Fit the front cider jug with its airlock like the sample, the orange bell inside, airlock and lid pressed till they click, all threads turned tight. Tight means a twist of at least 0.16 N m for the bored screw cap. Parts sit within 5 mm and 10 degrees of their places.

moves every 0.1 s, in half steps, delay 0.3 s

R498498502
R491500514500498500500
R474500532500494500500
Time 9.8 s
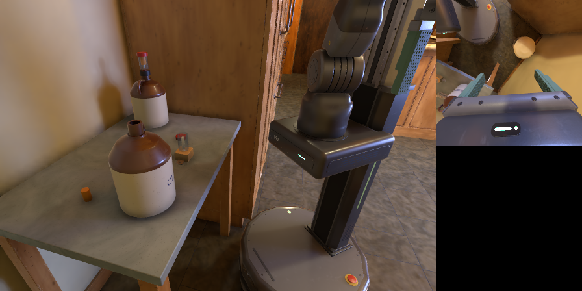C530 R566525311500600500539500408110e583434396

R455504552500488500500
R440510569500486500460
R432516579500484500460
R426518582500484500460
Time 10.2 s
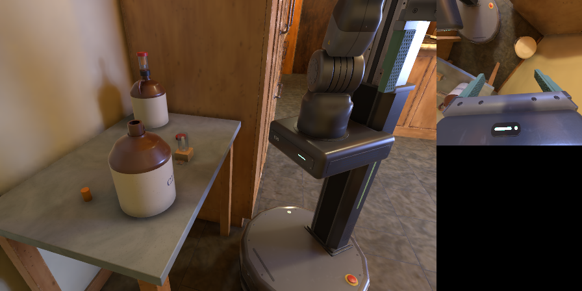C530 R562525315500600500542500409110e582434398

R425520584500484500500
R427522584500484500464
R427522584500484502500
R427522584500482502500
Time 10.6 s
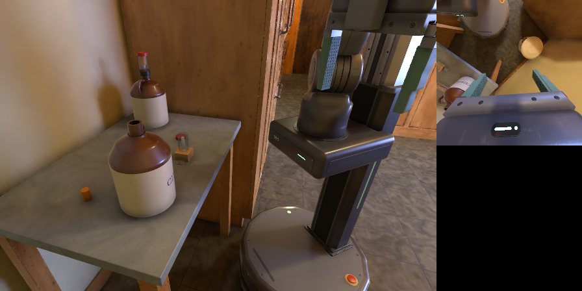C530 R547528331501600500552500415091e580432408

R427524584500482502500
R426526582500484502500
R425528582502484502500
R426528582502484502500
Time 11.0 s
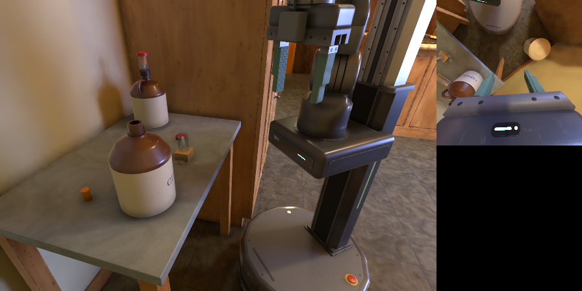C530 R532533349501600499563499422066e580432414

R426528582500484502500
R426530582500484502500
R426532582502484502500
R426532580502482502500
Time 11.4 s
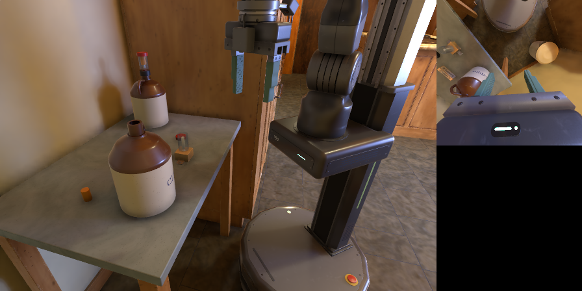C530 R518539364500600500570499429066e578432415

R426534580502482500500
R426536580500484500500
R428536581500484502500
R428536581500484502500
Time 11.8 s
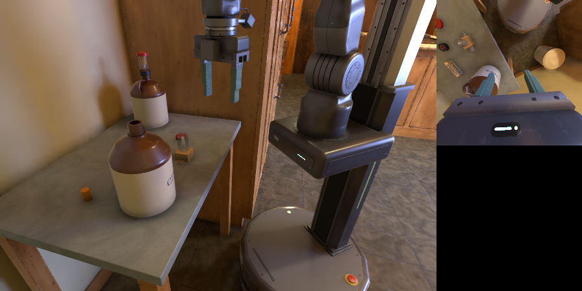C530 R501546383500600500580499440066e571432412

R428538579502484502500
R428542578502484502500
R430544577502482502500
R430544577500482502500
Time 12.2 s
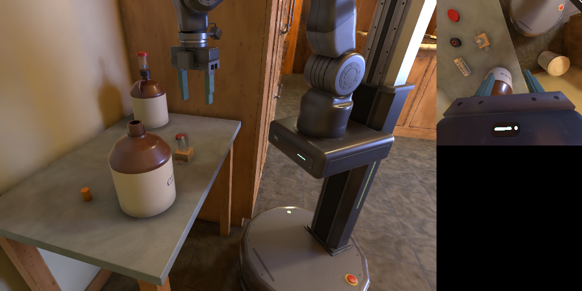C530 R485554400501600499586499449066e557435411

R432546577500484502500
R434550576500484502500
R435554574502484502500
R435556572502484500500
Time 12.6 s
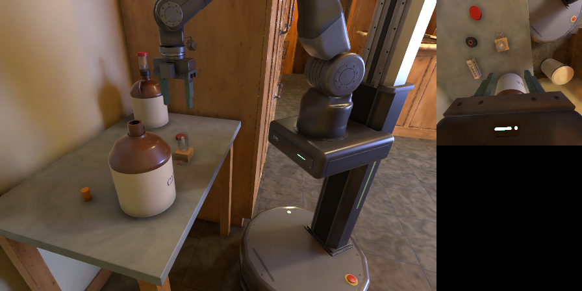C530 R470563416500600499592499461066e540441412

R438560567500484500500
R442566567500484502500
R447572561500484502500
R453576552500484502500
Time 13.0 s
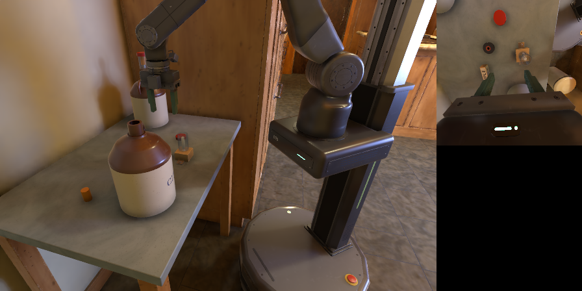C530 R456575432501600500596499472066e522450418

R465576540500484502500
R479568527502484502500
R488554513502482502500
R497538505500482502500
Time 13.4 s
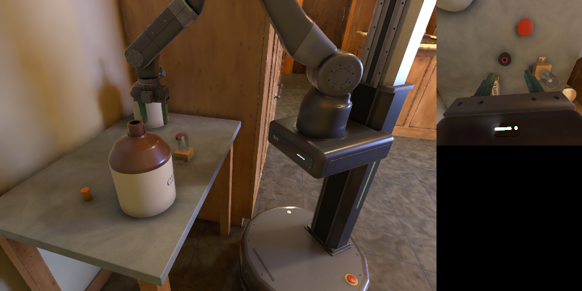C530 R446589443501600499598499482066e507463425

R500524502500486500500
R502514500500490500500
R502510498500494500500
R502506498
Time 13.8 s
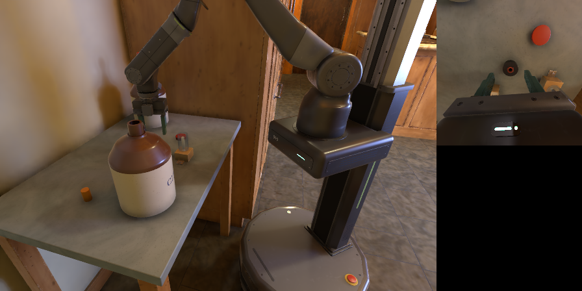C530 R442602447500600500600500497066e499472427

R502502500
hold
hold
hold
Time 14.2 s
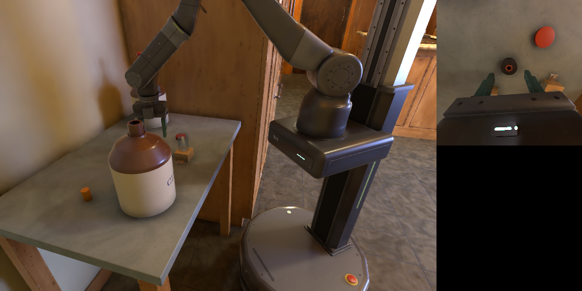C530 R442604447501600500600499500066e497474427

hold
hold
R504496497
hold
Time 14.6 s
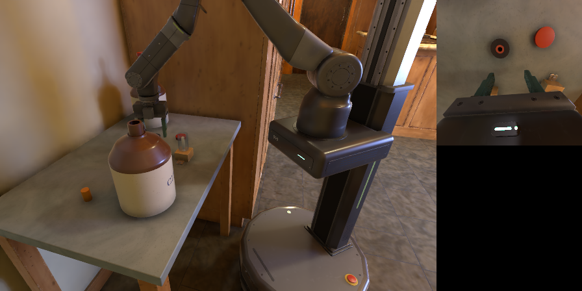C530 R442605447501600500600499500066e497474427

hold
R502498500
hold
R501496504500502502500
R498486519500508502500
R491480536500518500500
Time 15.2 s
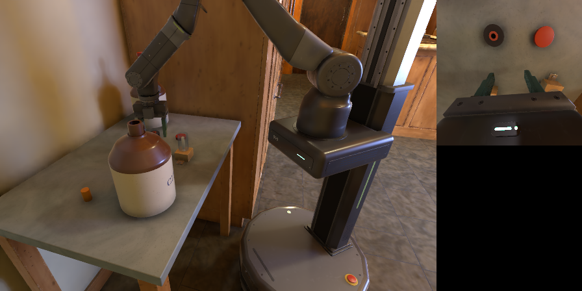C530 R442604447501600500600499500066e497474427

R485484556500526500500
R481494567500532500500
R484498562500534500500
R487502547500534500500
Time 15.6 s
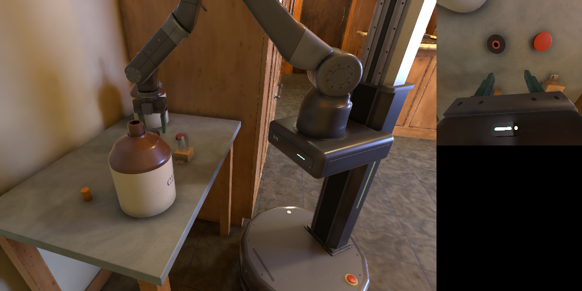C530 R441602452500600500600500491066e498473429

R492506532500534500500
R494506522500532500500
R498506513502526500500
R501504506502520500500
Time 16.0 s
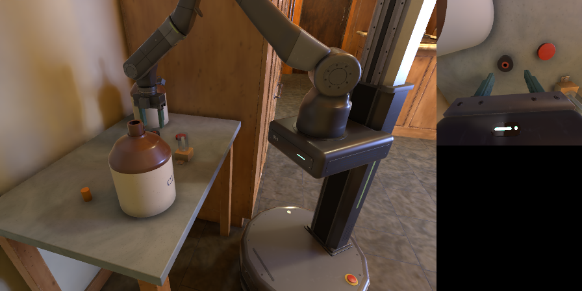C530 R437602464500600499594500467066e496477437

R500504502
hold
R502500500
hold
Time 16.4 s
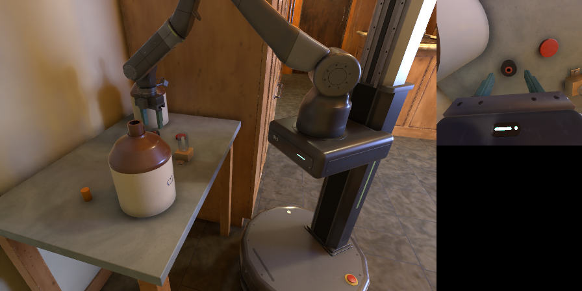C530 R436603467501600500587499450066e495479439

hold
R502500498
R502518500
R504538499
R504544499
R502536498
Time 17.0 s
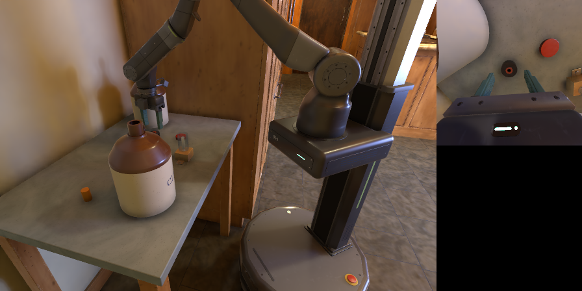C530 R436604467501600500587500451066e495479439

R502524498
R502514500
R502506500
R502502500
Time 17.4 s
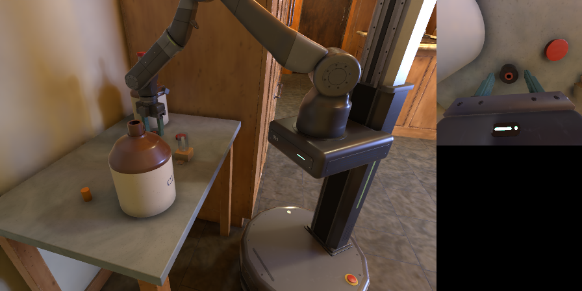C530 R436612467501600500587499451066e492485439

hold
R502500500
hold
hold
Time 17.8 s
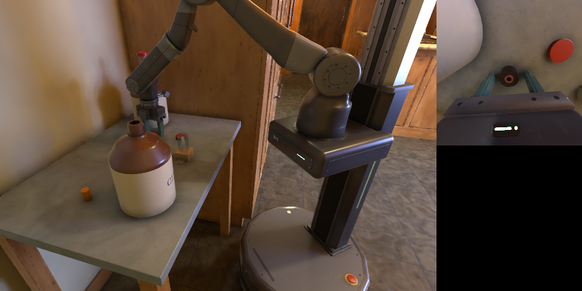C530 R436615467501600500587500451066e491486440

R502498500500500502464
hold
hold
hold
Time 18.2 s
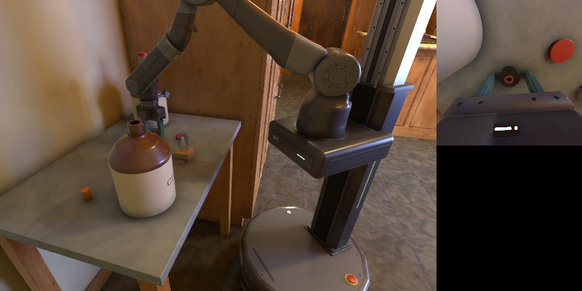C530 R436615467501600500587500451066e491486440

hold
hold
R502494498
R504480497
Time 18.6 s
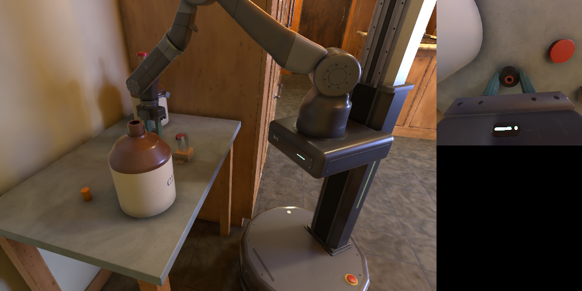C530 R436615467500600500587500451042e491486440

R504464497
R505446493
R505434485
R508424476
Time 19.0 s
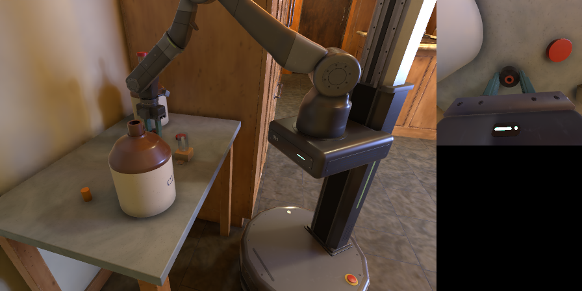C530 R436614467500600500587500451042e491485439

R512424467500498498500
R514426456500484498500
R517430450502470498500
R520434445502464500500
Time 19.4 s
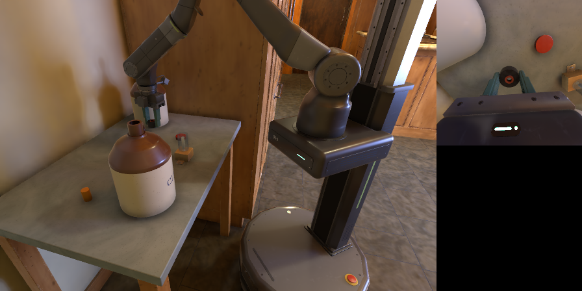C530 R437599463500600500587500451042e497476437

R519438441502462500500
R518442437502462500500
R520446435504462499500
R521450433504462499500
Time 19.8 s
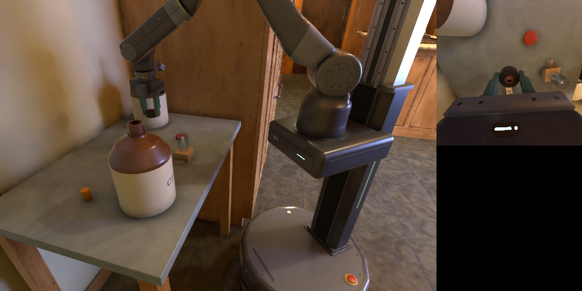C530 R441584452500600501595500470042e505465430

R523454430502462500500
R523456428502462500500
R522458426502462500500
R524462424502462500500
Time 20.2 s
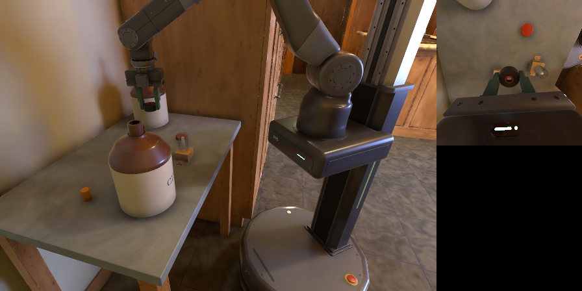C530 R445573438500600504600500498042e514457422

R524464424502464502500
R524464424502464502500
R522466424502462502500
R522470424502462500500
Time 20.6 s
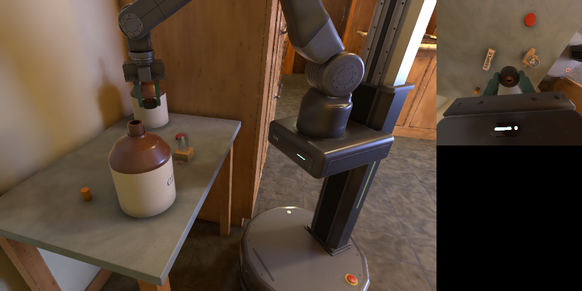C530 R449565423499600506596500526042e522451414

R523472422502462500500
R523472422500462502500
R523474422500462502500
R524476424500462502500
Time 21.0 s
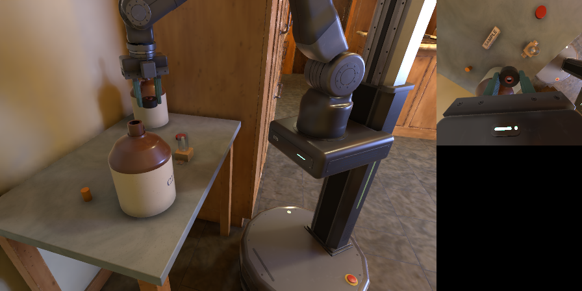C530 R454558407496600507586499552042e530446408

R521480429500462502500
R518484437500464502500
R516488448500464502500
R512492459501462504500
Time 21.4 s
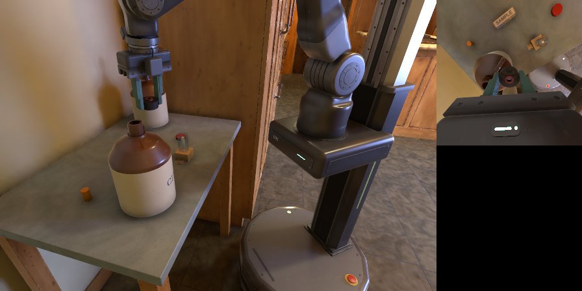C530 R459553390493600507567500574042e537444402

R510494467501462504500
R508496476500462502500
R507496482500462502500
R506498487500462502500
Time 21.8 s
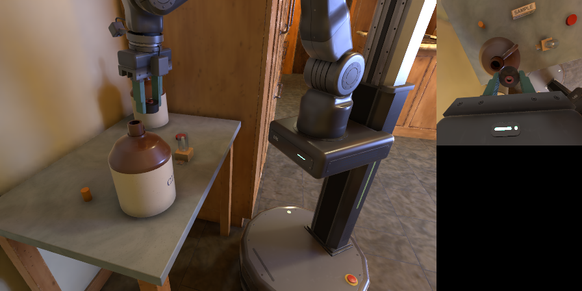C530 R461551379489599505544500590042e541442399

R504498491501464504500
R503500495500470502500
R501500496500480502500
R502500498500490502500
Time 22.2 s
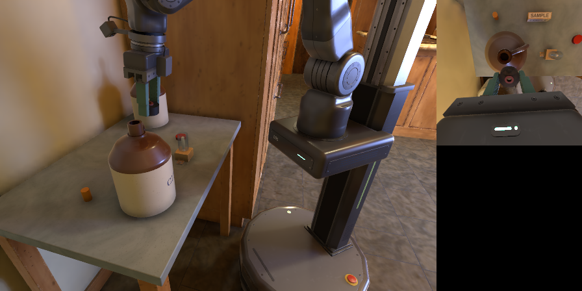C530 R462551375487599502518500598042e543442398

R502500500
hold
hold
hold
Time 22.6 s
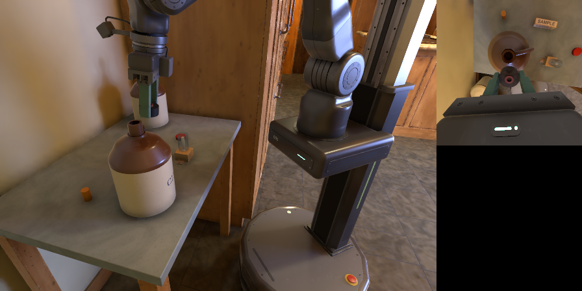C530 R462551374485599501505500600042e544441398

hold
R503500504
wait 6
R492502502
R484504501
R480508502
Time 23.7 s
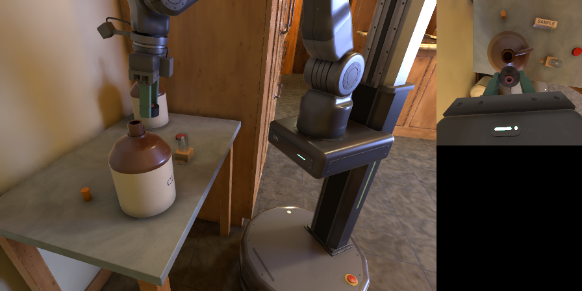C530 R463551375485599501505500600042e544441398

R482508502
R482510502
R482510502
R482510502
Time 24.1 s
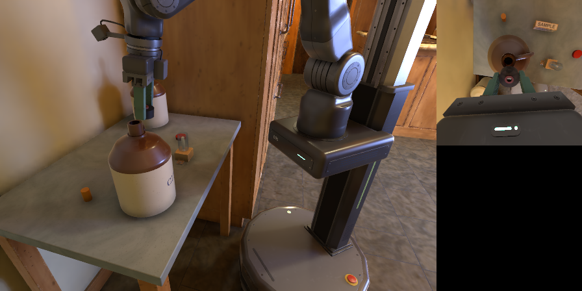C530 R459553375485599501505500600042e541443398

R482510502
R488508502
R496506501
R498506500
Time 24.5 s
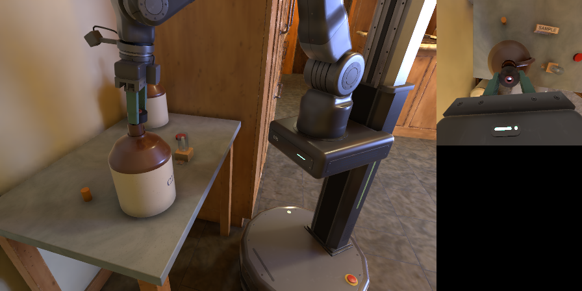C530 R455555375485599501505500600042e537445396

R498504500
R496502503500500498500
R498500502499500496500
R498502500498500490500
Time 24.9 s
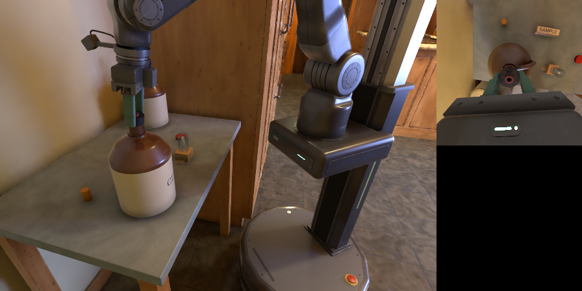C530 R453557375485599501505500600042e535446396

R498500500499500486500
R500502500499500484500
R500502500499500484500
R502502502
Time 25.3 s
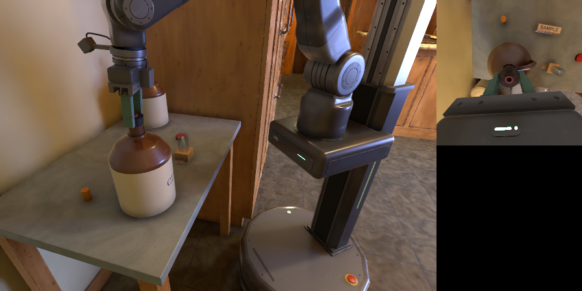C530 R453558375491600500505500600042e533447395

R502504502
hold
hold
R504500501500542500500
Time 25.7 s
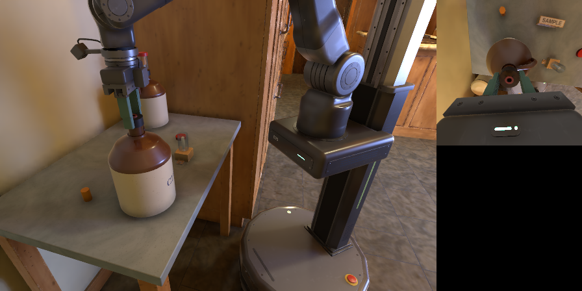C530 R453558375500600500505500600042e529450395

R502502502500586500500
R504502501500606500500
R502502502500608500500
R502502500500608500500
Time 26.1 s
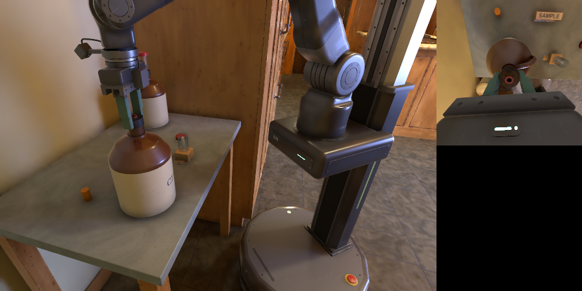C530 R453559375500600500525500597042e529450395

R502502500500610500500
R502502500500610500500
R502502500500608500500
R502502500500608500500
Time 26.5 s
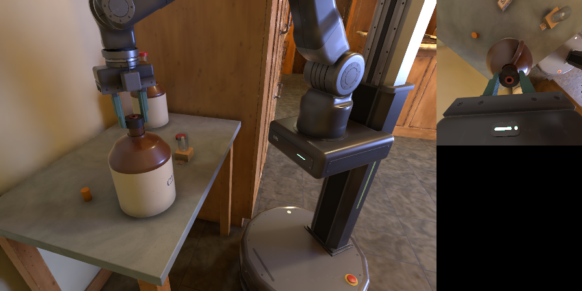C530 R453559375500600500586500550042e528450395

R502502500500608500500
R502502500500608500500
R502502500500608500500
R502502500500608500500
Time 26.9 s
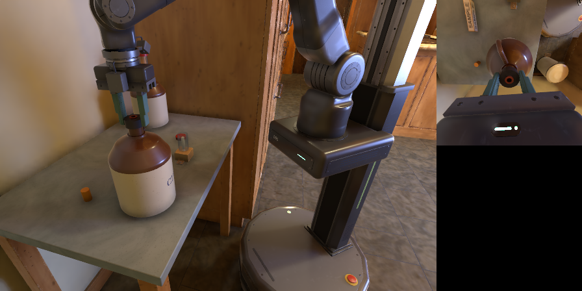C530 R453559375500600500596500474042e528450395

R502502500500610500500
R502502500500610500500
R500502500500608500500
R500502500500608500500
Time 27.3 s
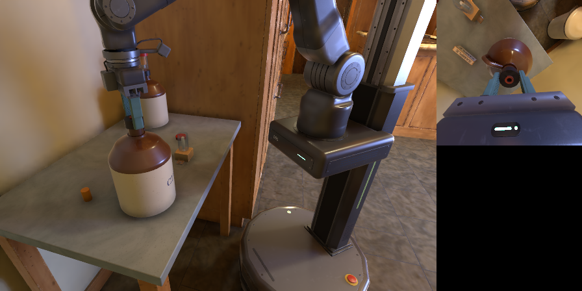C530 R453559375500600500549500413042e528450395

R500502500500608500500
R500502500500608500500
R500502500500608500500
R500502502500610500500
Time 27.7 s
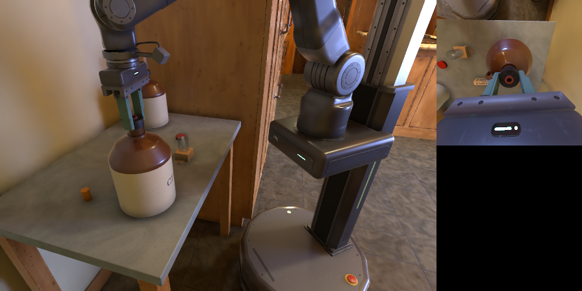C530 R453559375500600500482500402042e528450394

R500502502500610500500
R500502502500608500500
R500502502500608500500
R500502502500608500500
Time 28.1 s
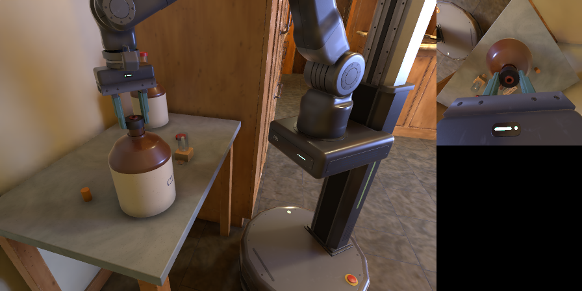C530 R453559375500600500412500453042e528450394

R502502502500608500500
R502502502500608500500
R502502502500602500510
R502502502500566500500
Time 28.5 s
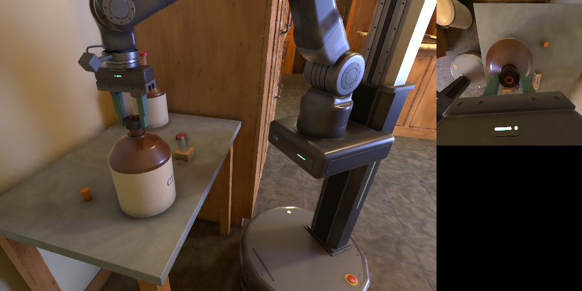C530 R453559375500600500404500529042e528450394

hold
hold
R502498502500494500500
R502498502500458500500
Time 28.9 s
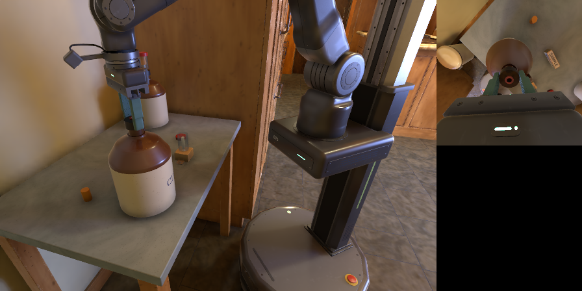C530 R453560375500600500436500577051e528450394

R502498502500418500500
R500498500500398500500
R500498500500394500500
R502498500500394500500
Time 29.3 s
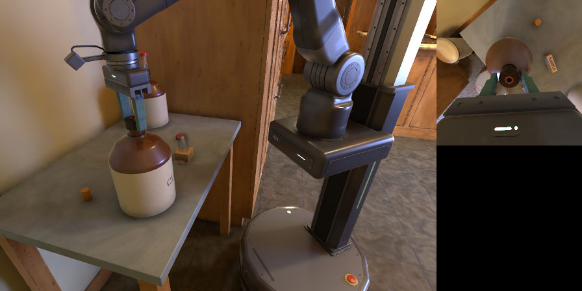C530 R453560375500600500427500569052e528450394

R502498502500394500500
R502498502500394500500
R502498502500394500500
R502498500500394500500
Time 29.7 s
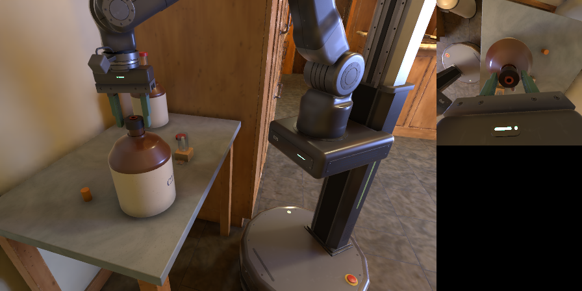C530 R453560375500600500400500499052e528451394

R502498500500394500500
R502498502500394500500
R502498502500394500500
R500498502500396500500
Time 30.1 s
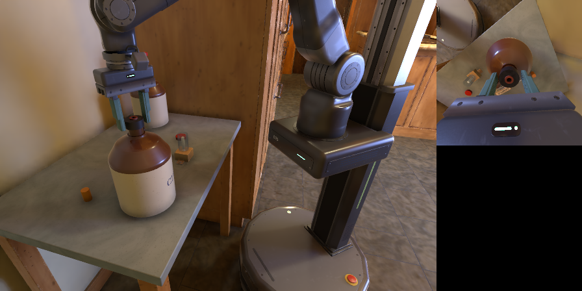C530 R453560375500600500437500423052e528450394

R500498500500396500500
R502500500500394500500
R502500502500394500500
R502498502500394500500
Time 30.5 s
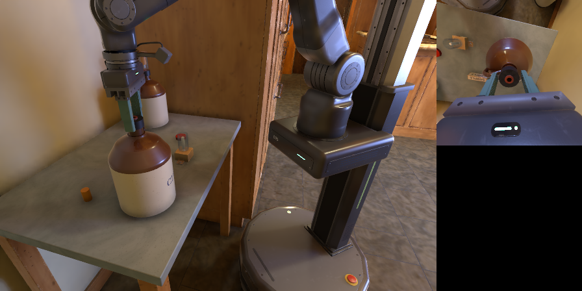C530 R453559375500600500509500400052e528450394

R502498502500394500500
R502498500500394500500
R502498500500394500500
R502498500500394500500
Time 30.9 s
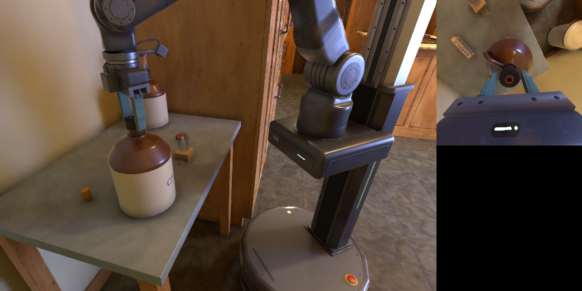C530 R453559375500600500576500436052e528450394

R502498502500394500500
R502498502500396500500
R502498502500396500500
R502500502500394502500
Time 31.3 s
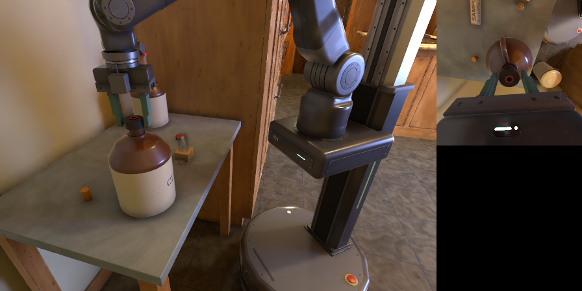C530 R453559375500600500600500508052e528450394

R502500502500394502500
R502498500500394500500
R500498500500394500500
R500498502500394500500
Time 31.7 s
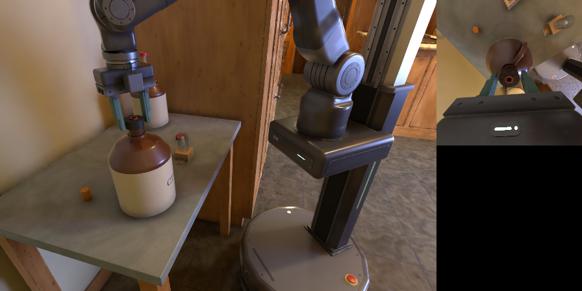C530 R453559375500600500573500569052e528450394

R502498502500402500500
R502498502500438500500
hold
R502498500500496500500
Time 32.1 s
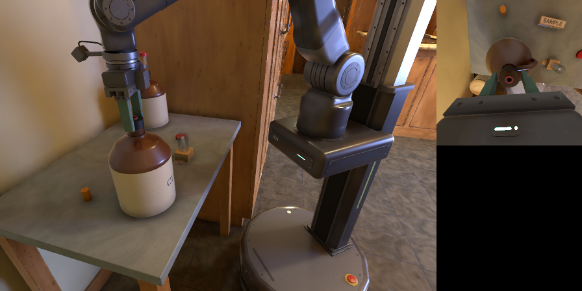C530 R453559375500600500503500600052e528450394

R502498500500500500478
hold
hold
hold
